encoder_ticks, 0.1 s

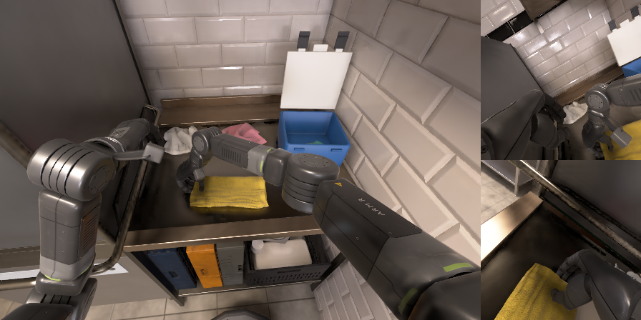R joints 69 -6 -83 41 87 -59 -42, 523 107 880, -2 -19 -98, 12 98 -19, 23, tips 15 27 124, 21 64 125, 4 67 125, -13 65 122, -27 67 109. L joints 30 19 -16 136 13 -97 33, 459 154 1132, 41 -18 -89, -91 -2 -42, 19, tips 15 -30 124, 21 -63 125, 4 -64 125, -12 -64 122, -28 -66 110. Torso joints 382. Base. Head -6 46. Camera 73 -6 1475, 69 -7 -72, -10 -100 0
2835,1977,1102,2512,3037,1373,1572,23,15,27,124,21,64,125,4,67,125,-13,65,122,-27,67,109,2390,2259,1869,3598,2198,947,2418,19,15,-30,124,21,-63,125,4,-64,125,-12,-64,122,-28,-66,110,382,0,0,2048,1984,2568

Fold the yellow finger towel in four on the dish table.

2837,1978,1097,2511,3033,1364,1576,16,15,32,124,21,60,125,4,63,125,-13,60,122,-27,62,109,2390,2259,1869,3597,2198,947,2418,18,15,-30,124,21,-63,125,4,-64,125,-13,-64,122,-28,-66,110,382,0,0,2048,1985,2569
